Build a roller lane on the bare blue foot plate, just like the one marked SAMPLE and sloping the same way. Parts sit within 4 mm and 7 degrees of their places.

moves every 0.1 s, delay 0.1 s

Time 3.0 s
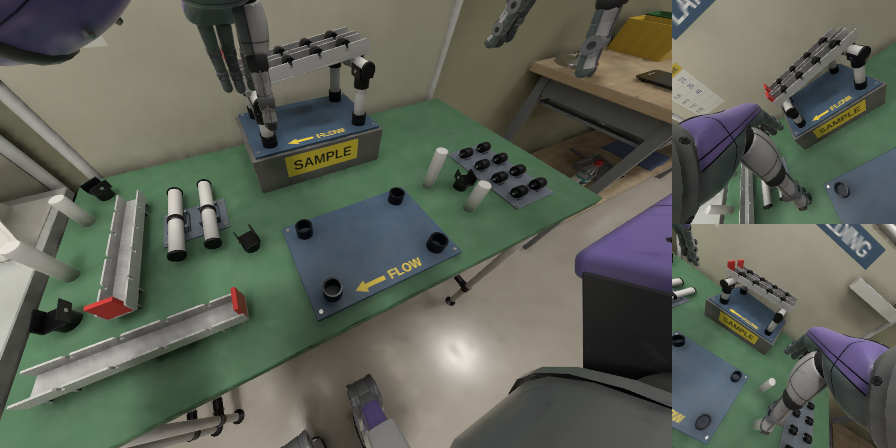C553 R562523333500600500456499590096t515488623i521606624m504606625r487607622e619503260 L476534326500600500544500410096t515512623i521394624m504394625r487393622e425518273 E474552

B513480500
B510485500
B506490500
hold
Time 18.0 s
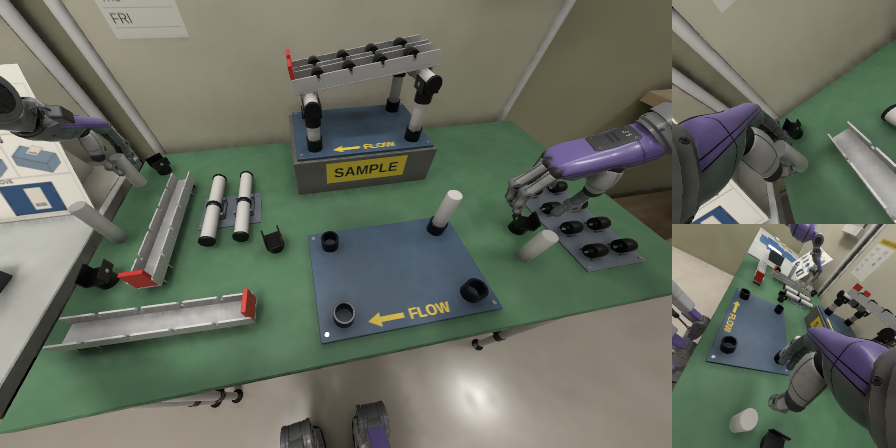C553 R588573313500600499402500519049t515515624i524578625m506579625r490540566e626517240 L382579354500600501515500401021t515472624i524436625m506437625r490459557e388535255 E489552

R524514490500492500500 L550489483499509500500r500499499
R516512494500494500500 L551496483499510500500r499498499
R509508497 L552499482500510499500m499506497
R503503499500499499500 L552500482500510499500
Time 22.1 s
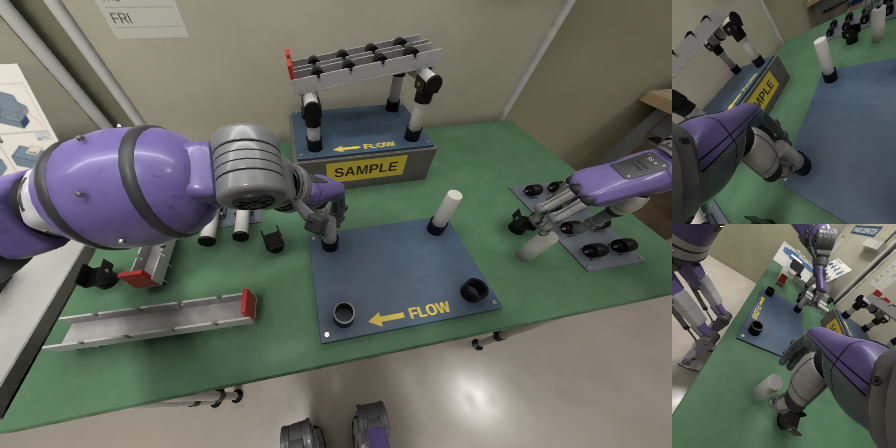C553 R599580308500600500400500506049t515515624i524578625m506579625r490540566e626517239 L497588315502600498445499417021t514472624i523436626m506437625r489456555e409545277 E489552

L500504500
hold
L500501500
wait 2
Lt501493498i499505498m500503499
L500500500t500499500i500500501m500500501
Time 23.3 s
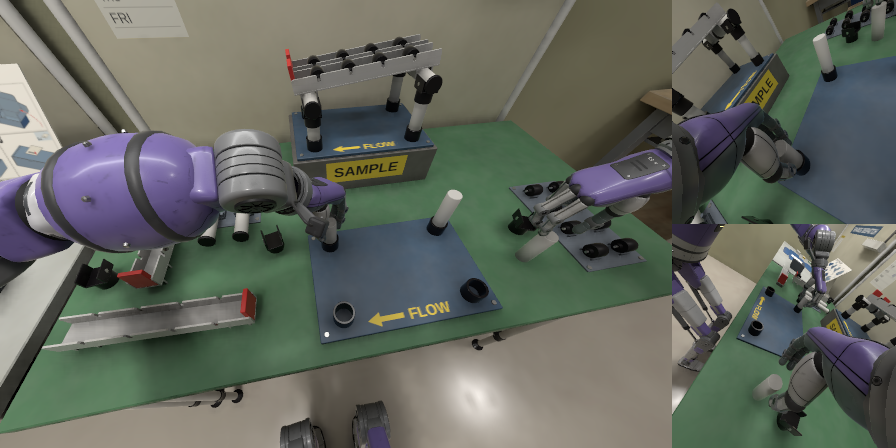C553 R599580308500600500400500506049t515515624i524578625m506579625r490540566e626517239 L497589315502600498445499417025t514475624i524433626m506435625r489456555e409545277 E489552

R500501500t500503500i500498500m500497500 L500498500t501502500r500501505
R500508500t500505500i500495500m500495500 L499487500t501507500i500493500m500492500r500501505
R500515499t500505500m500495500 L496475500t500507500i500492500m501491500r501501505
R500520499t500505500i500496500m500495500 L484469501500501500500t500506500r501501505e487478494
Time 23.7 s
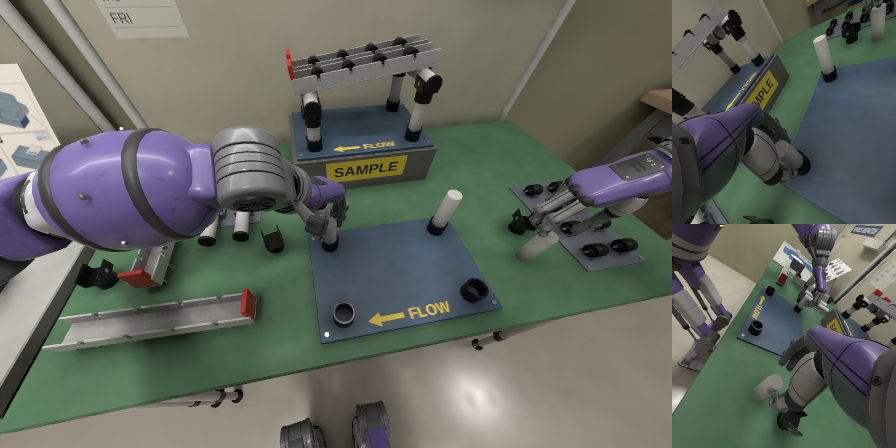C553 R599581308500600500400500506044t515517624i524576625m506576625r490540566e626517240 L497587315502600498445499417035t515479624i524428626m506429625r489458560e409544277 E489552

R500522499t500504500i500496500m500495500 L471469501500502500500r500501504
R500518500t500504500i500496500m500495500 L460478502500503500500m500499500
R500512500t500504500i500496500m500495500 L455490502500503500500r500501501
Rt500504500i500496500m500495500 L453496502500503500500
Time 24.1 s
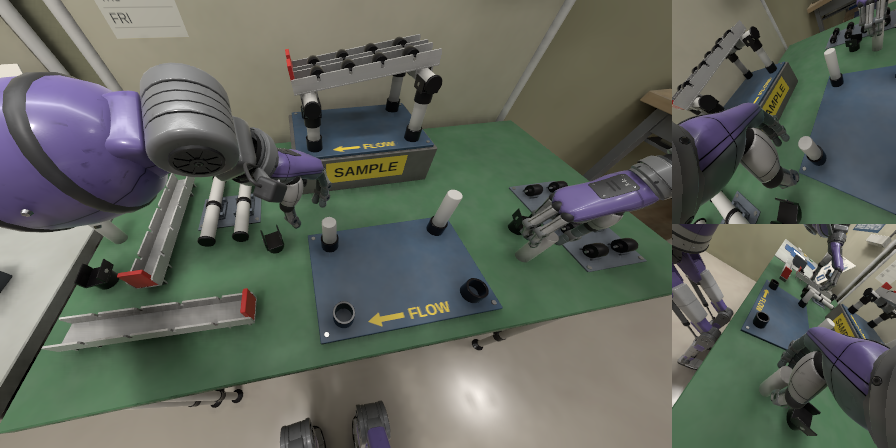C553 R600589308500600500400500506032t515523624i524570625m506569625r490540566e626519241 L486575315502600498442500418047t515484624i524422626m507422625r490459565e400536271 E489552

Rt500504500i500496500m500495500 L457497501500503501500
R500500500t500505500i500496500m500495500 L467498501
Rt500501500i500496500m500499500 L479500501499501500500
Ri500496500m500500499 L491500501
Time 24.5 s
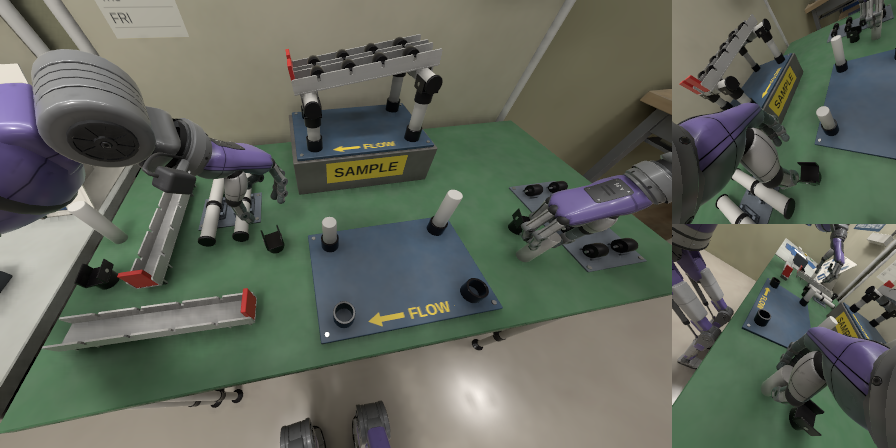C553 R600591308500600500400500506024t515526625i524565625m506564626r490540566e627519242 L468574316501600499439500420048t515485624i524422626m506422625r490460566e389536258 E489552

Rt500505499i500499500m500497499
Rt501511497i500498499m500494498r500500498 L500500500
Rt501513497i499497499r500500497
Rt501511497r500500497
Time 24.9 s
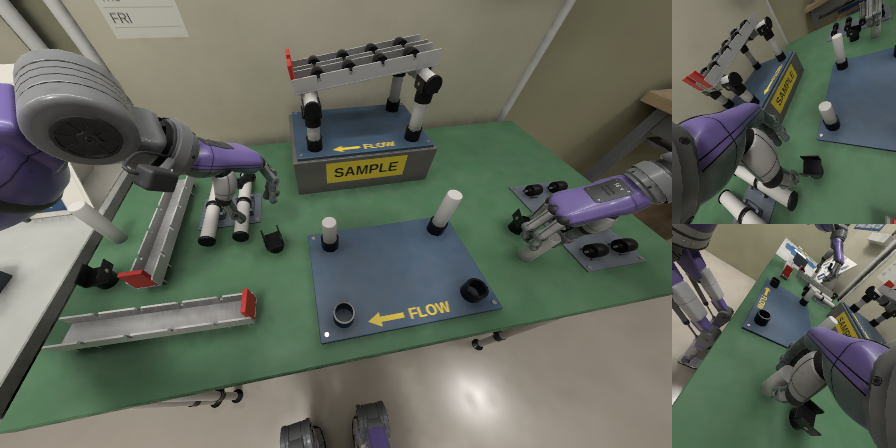C553 R600591308500600500400500506022t515527624i524564625m506564625r490540566e627519241 L466574316502600498439499421048t515485624i524422626m506422625r490460566e388536256 E489552

Ri499495499m500494498r500500497
R499498500r500500497 L498500500
R496486499500499500500t500511498m499493498r500500497 L487499501501501500500e494495490
R490475497500497500500t500511497r500500497 L473498501501502500500
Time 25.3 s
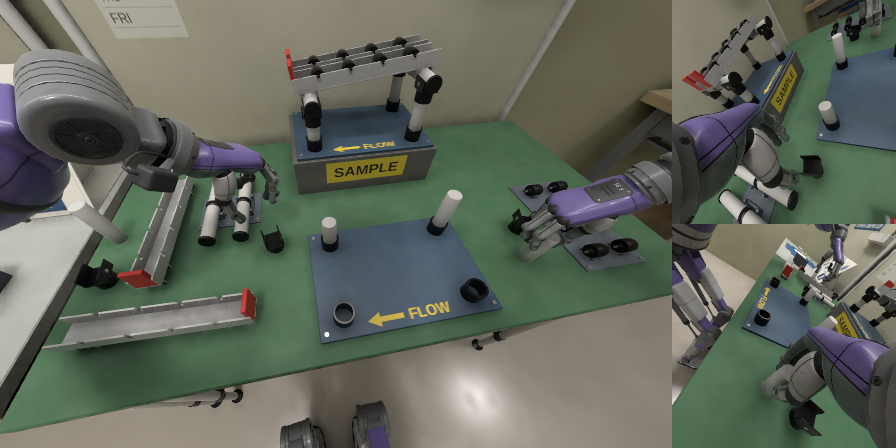C553 R599591308500600500400500506021t516528624i524565625m507564625r490540561e626519241 L465574316501600498439499421048t515485624i524422626m506422625r490460566e388536256 E489552

R473474491500491500500t500512497i499495498r500501497 L460497501500503500500
R457479486500486500500 L452498501500503500500
R450484484500484500500r500501498 L450498502500503500500
R448487484499484501500t501514496i499494498m500492497r500501498 L450498502500503501500
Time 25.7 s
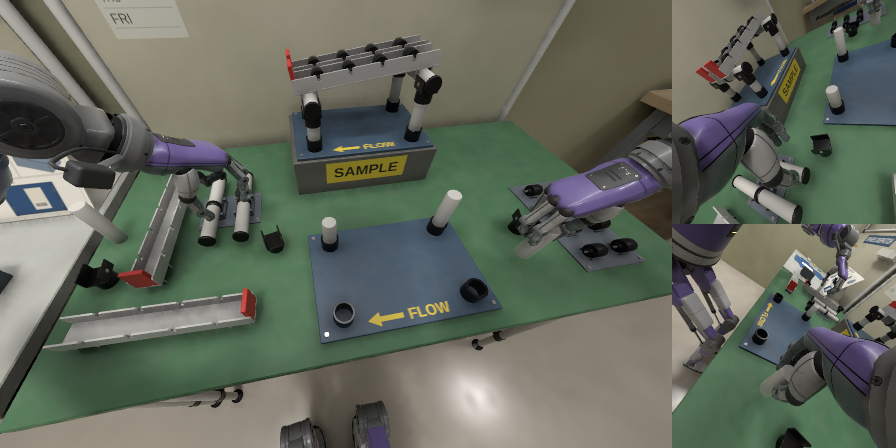C553 R589581305500600500400500494021t515528624i523564625m506564626r490541558e626517240 L450573316501600499436500423048t515485624i524422626m506422625r490460566e383534246 E489552

R448491484499484501500 L451498502500503501500
R447495483500483501500r500501499 L450498502500503500500
R446497483500483501500 L449497502500503500500
R447498483499483501500 L449498502501503501500e497495488
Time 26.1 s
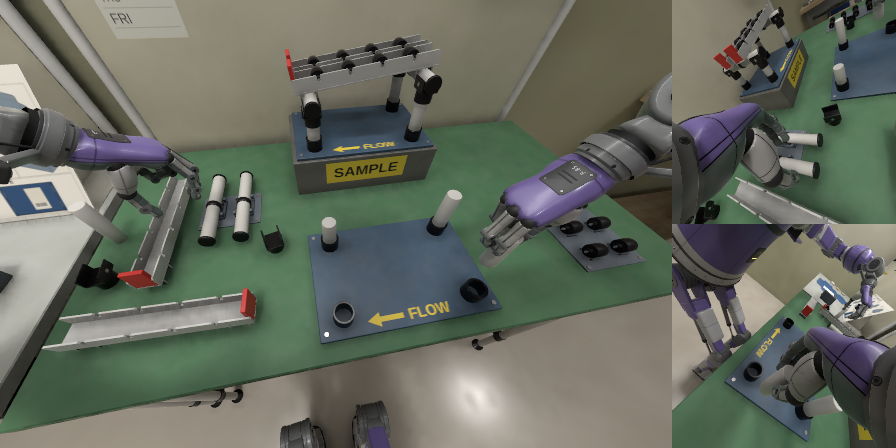C553 R566577297500600500405500470021t515528624i523564625m506564626r490542556e626522247 L428572317501600499433500426048t515485624i524422626m506422625r490460566e379534235 E489552

R448499483499483500500 L450498502501503501500
R447500483500483500500 L450497502500503501500
R446500483500483501500e473535553 L449498502500504501500
R446499483500484501500e466530554 L451499502500504501500
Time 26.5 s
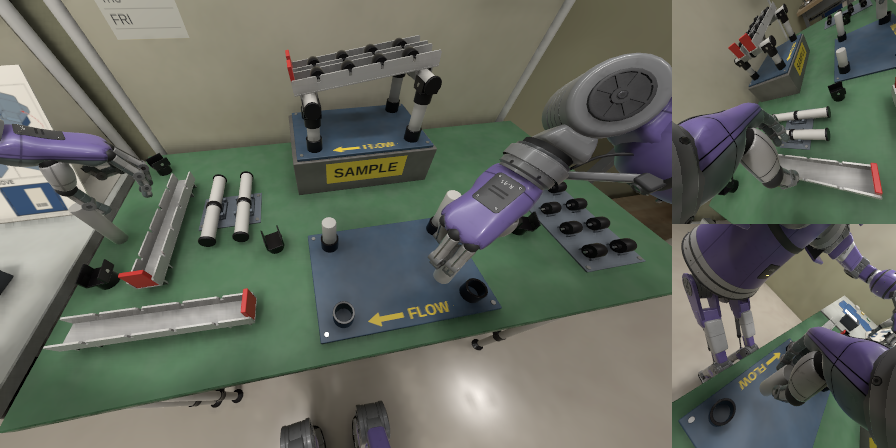C553 R543576290501600500416501446021t515528624i523564625m506564626r490543556e621535265 L406571318501600500429500429048t515485624i524422626m506422625r490460566e378533231 E489552

R447499483500484501500e457527554 L453500502500503500500
R446500483499483501500e448525554 L455501501500502500500
R448501483499483500500 L467504501500502501500
R453503484500485500500 L480506501
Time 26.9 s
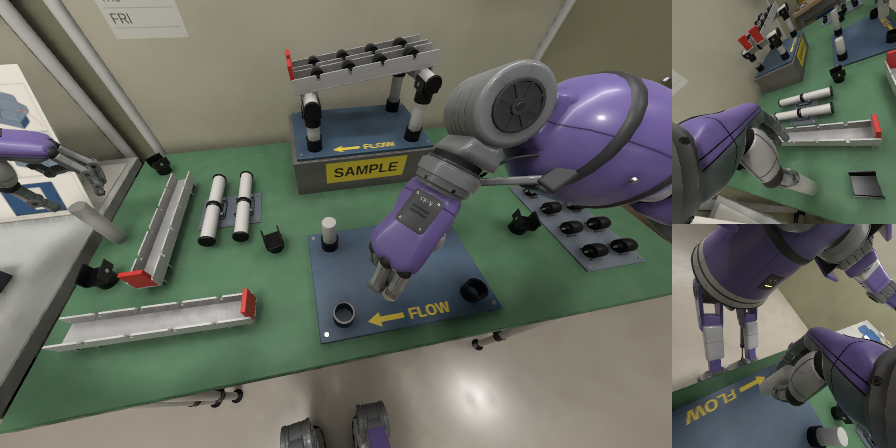C553 R520576283500600500431500427021t515528624i523564625m506564626r490543556e603547289 L386570319501600500426501433048t515485624i524422626m506422625r490460566e379533234 E489552

R467507489500490501500 L491504501
R482510494500494501500
R493508497
hold
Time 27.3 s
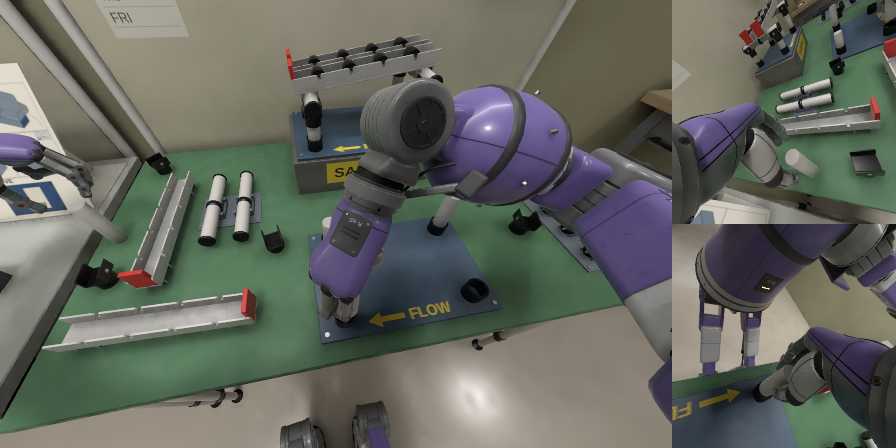C553 R505579278501600500444500417021t515528624i523564625m506564626r490543556e585553300 L380572319500600500425500434048t515485624i524422626m506422625r490460566e379534236 E489552

hold
Rt500514496
R500500500500500501500
R500502500501500502500
R500504500502500503500
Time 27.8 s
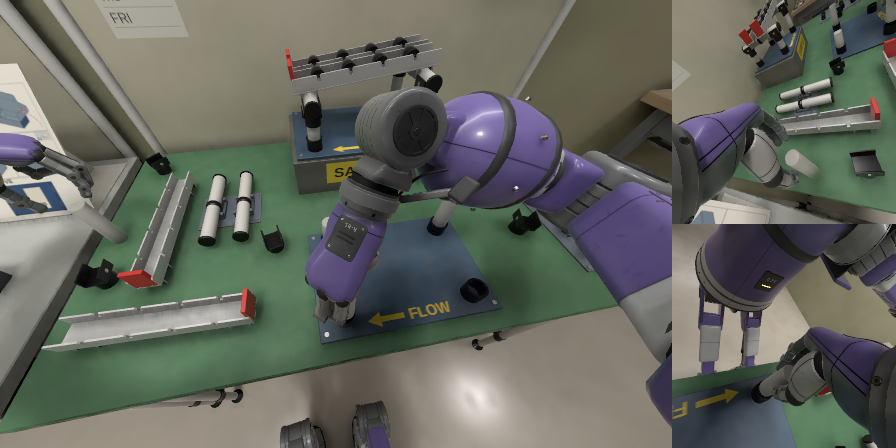C553 R504579278500600500445500417021t515528624i523564625m506564626r490543556e584553300 L380572319500600500425500434048t515485624i524422626m506422625r490460566e379533236 E489552

R501505500
R501505500501500501500
R500505500
R499506500
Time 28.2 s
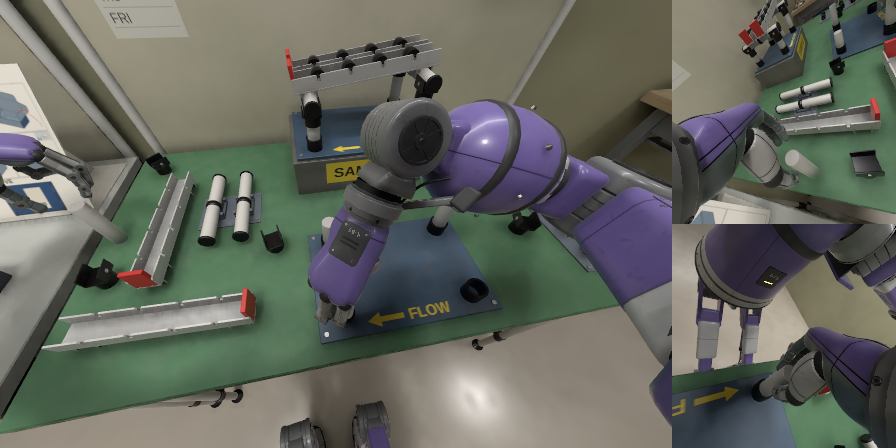C553 R504581278497600502445500417021t515528624i523564625m506564626r490543556e586555299 L380572319500600500425500434048t515485624i524422626m506422625r490460566e379533236 E489552

R500506500
R500505500
R500505500
R500505500
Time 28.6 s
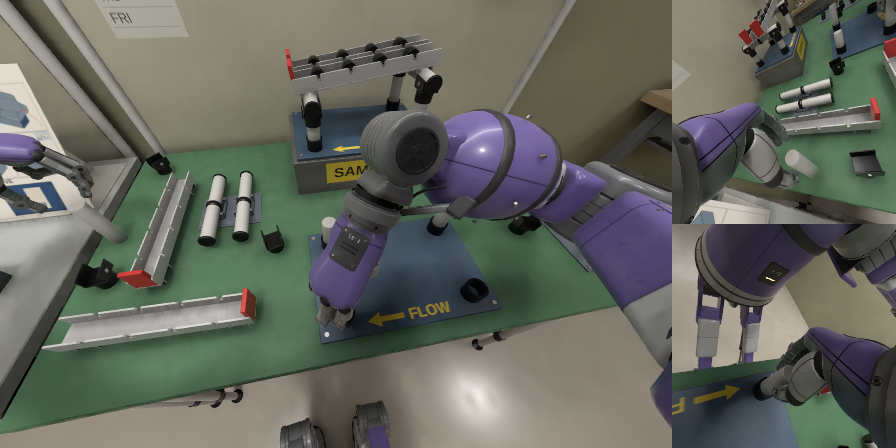C553 R504584278497600502445500417021t515528624i523564625m506564626r490543556e586556298 L381572319500600500425500434048t515485624i524422626m506422625r490460566e379533236 E489552

R500506500
R500506500
R500505500
R500505500
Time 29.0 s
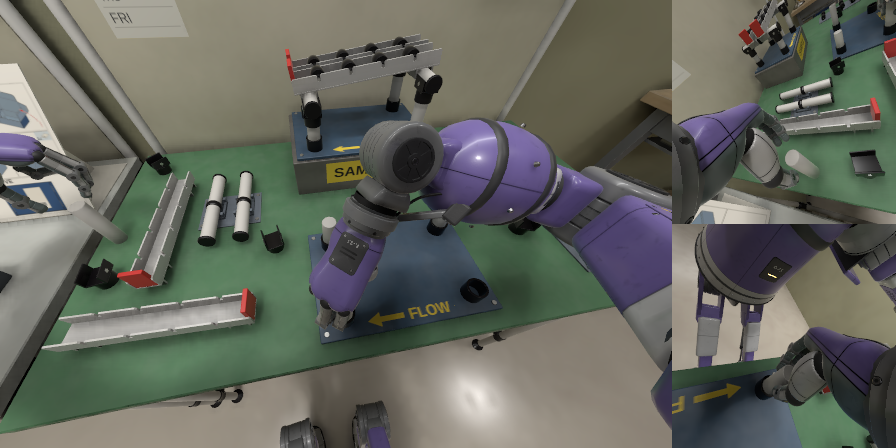C553 R504586278497600502445500417021t515528624i523564625m506564626r490543556e587557297 L380572319500600500425500434048t515485624i524422626m506422625r490460566e379533236 E489552

R500505500
R500505500
Rt499514496m500492496
hold
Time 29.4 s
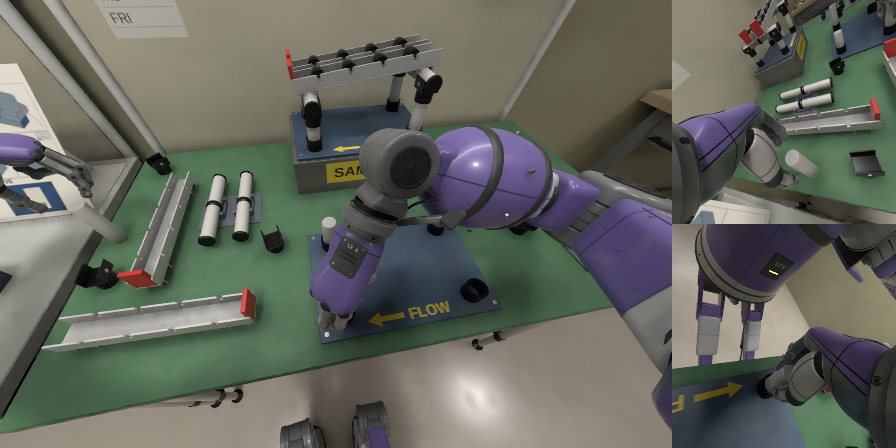C553 R504589278497600502445500417021t515528624i523564625m506564626r490543556e587558297 L381572319500600500425500434048t515485624i524422626m506422625r490460566e379533236 E489552

hold
Rt500507499i500497500m500496499
Rt501500500i500500501m500499500
R500499500t501499500i500501500m500501500
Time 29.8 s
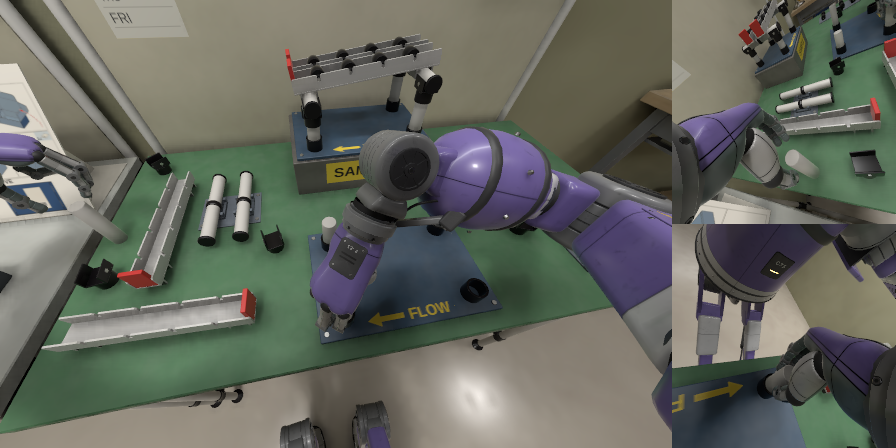C553 R504589277497600502445500417022t514528624i523565625m506564626r490543556e587558297 L381572319500600500425500434048t515485624i524422626m506422625r490460566e379533236 E489552

Rt500499500i500502500m500501500
Rt500499500i500502500m500502500
Rt500498500i500503500m500503500
Rt500497500m500503500
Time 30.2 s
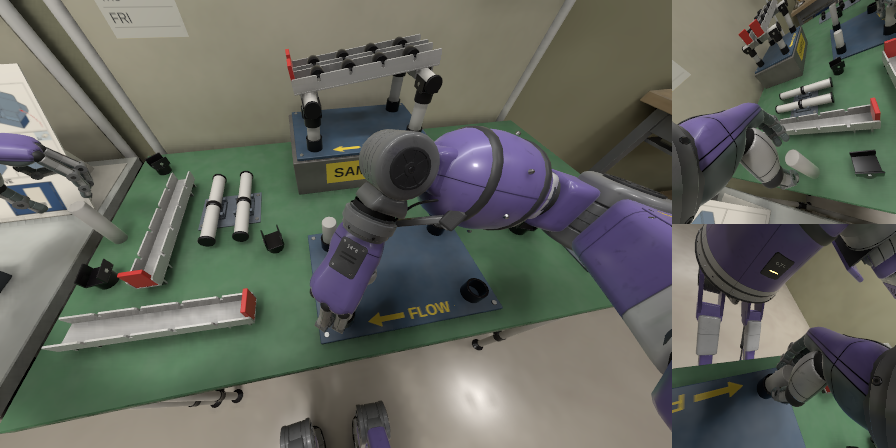C553 R504589277497600502445500417026t515526625i523567625m506566626r490543556e587558297 L381572319500600500425500434048t515485624i524422626m506422625r490460566e379533236 E489552

Rm500504500r500499502
R500498500r500499505 L500502500t500497500i500504500m500503500
R501488501t500494500i500507500m500507500r500499505 L500508500t500495500i500506500m500505500
R504477502500501500500t500489500i500512500m500511500r500499506 L500515500i500506500m500505500
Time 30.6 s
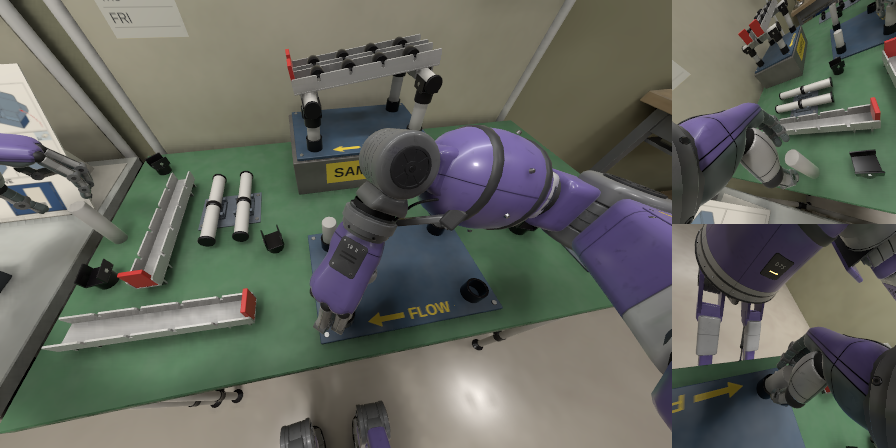C553 R504588277497600502445500417032t515523625i523569625m506571626r490542559e587558297 L381572319500600500425500434044t515483624i524424626m506424625r490460566e379534236 E489552

R514471507500505500500t500490500i500511500m500510500r500499505 L500521500t500496500i500506500m500505500
R525472512499509500500r500499504 L500523500t500496500i500506500m500505500
R535482516499512500500e540478477 L500518500t500496500i500506500m500505500
R539493519500514499500r500500501 L500512499t500496500i500507500m500505500
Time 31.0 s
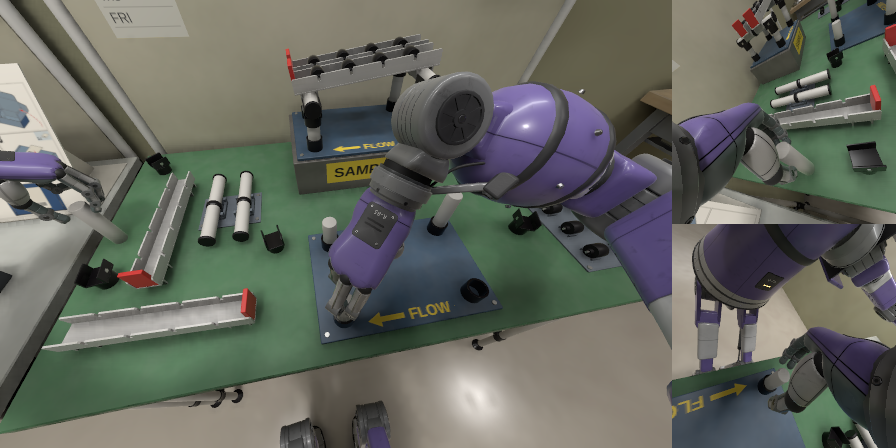C553 R512576281497600502437499422054t515513625i524581625m506582626r490540565e593552295 L381581319500600500425500434032t515478624i524432626m506430625r490460566e379536236 E489552

R541499520500514499500r500500501 L500506500t500496500i500507500m500505500
R538501518499513500500 Lt500496500i500507500m500505500
R528501514500510500500 L500500500t500501500i500503499m500505500
R517501509500506499500 Lt500498500i500503499m500501500
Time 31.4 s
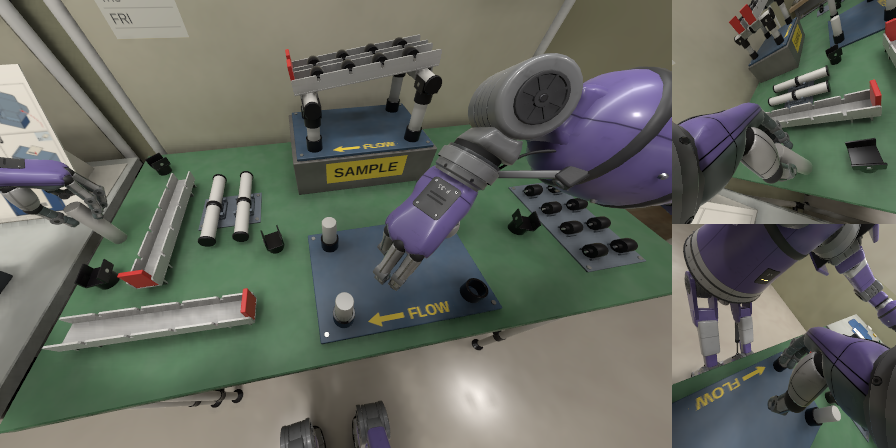C553 R528576289497600502423499436055t515512625i524581625m506582626r490540566e611544281 L380584319500600500425500434023t515475625i524439626m506436626r490460566e379537236 E489552

R508501504 Lt501491498i499504498m500502498r500500499
Lt501485497i499506499m500504498r500500497
Lt501484496i499508498m499506497
R500500500 Lr500500497
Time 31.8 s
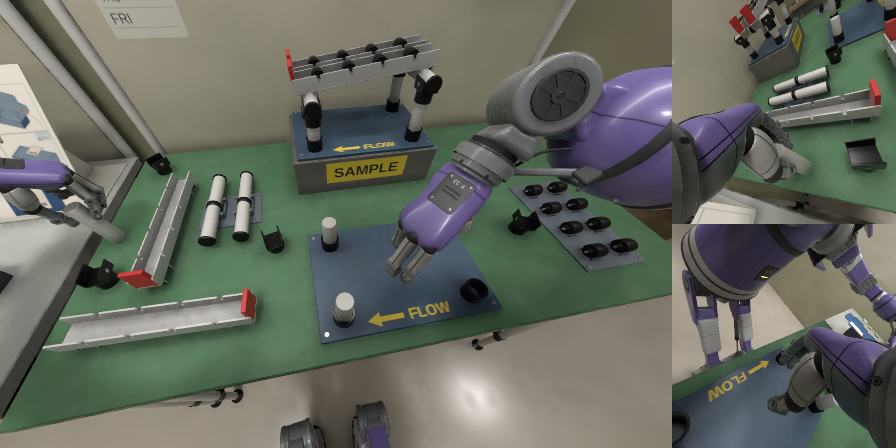C553 R532576291498600502421500439055t515512625i524581625m506582626r490540566e614542276 L380584319500600500425500434021t515474624i524440626m507436625r490460564e379537235 E489552

Lt502485496i498509497m500508497r500500497
hold
R502500501500501500500 L501498500r500500497
R513501507500505500500 L503486500
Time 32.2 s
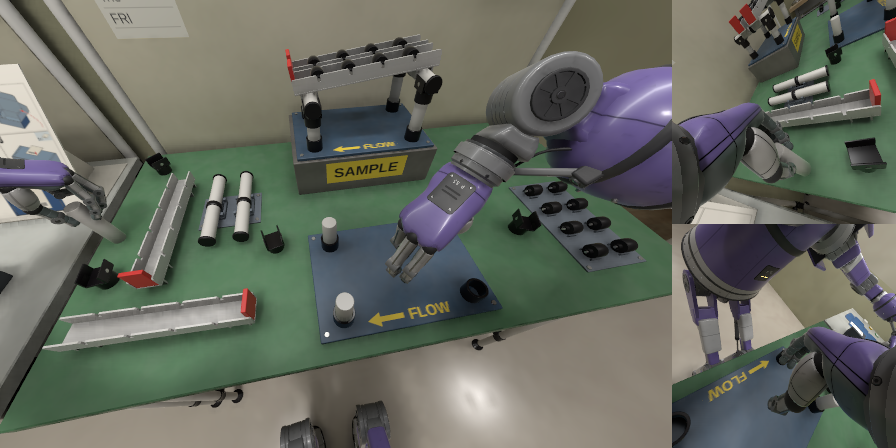C553 R532576291498600502421500439055t515512625i524581625m506582626r490540566e614542276 L380584319500600500425500434020t515473624i524441626m507436625r490460560e379537235 E489552

R526501513500510500500 L507473499500501500500r500499497
R539502518500513500500 L521467496500502500500e498488493
R547503522500516500500 L534466494500503500500e497487491
R550503523499517500500 L543474493500504500500r500499499
